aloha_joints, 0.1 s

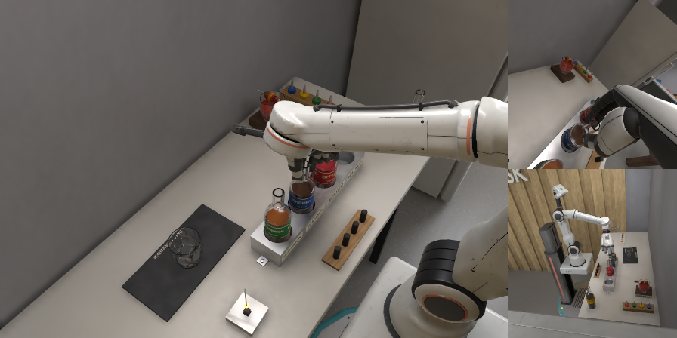R joints -8 -17 129 -65 84 76, 433 -86 191, -1 -2 -100, 21 -98 2, 23, tips 21 45 177, 34 88 178, 9 89 178, -15 61 79, -31 59 72. Torso joints 409. Base. Camera 118 483 916, 42 -52 -74, -79 -61 -3
[-0.140, -0.292, 2.253, -1.136, 1.466, 1.335, 0.17, 0.021, 0.045, 0.177, 0.034, 0.088, 0.178, 0.009, 0.089, 0.178, -0.015, 0.061, 0.079, -0.031, 0.059, 0.072, 0.409, 0.000, 0.000, 0.000]

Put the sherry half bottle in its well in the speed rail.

[-0.140, -0.302, 2.244, -1.138, 1.484, 1.316, 0.25, 0.021, 0.039, 0.177, 0.033, 0.095, 0.177, 0.009, 0.095, 0.177, -0.015, 0.059, 0.084, -0.030, 0.057, 0.076, 0.409, 0.000, 0.000, 0.000]
